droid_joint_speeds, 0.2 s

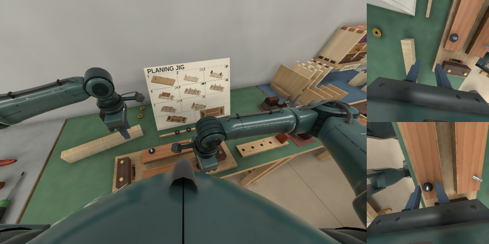R joints 73 29 -94 128 71 -89 -6, 289 -62 61, 1 1 -100, 96 27 1, 35. L joints 77 56 -79 120 83 -94 -12, 393 218 132, 1 1 -100, -96 -26 -1, 38. Torso joints 436. Base. Head 0 49. Camera 107 0 511, 66 0 -75, 0 -100 0

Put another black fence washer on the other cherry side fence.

[0.00, 0.00, 0.00, 0.00, 0.00, 0.00, 0.00, 0.66, 0.00, 0.00, 0.00, 0.00, 0.00, 0.00, 0.00, 0.66, 0.000, 0.000, 0.000, 0.00, 0.00, 0.00]
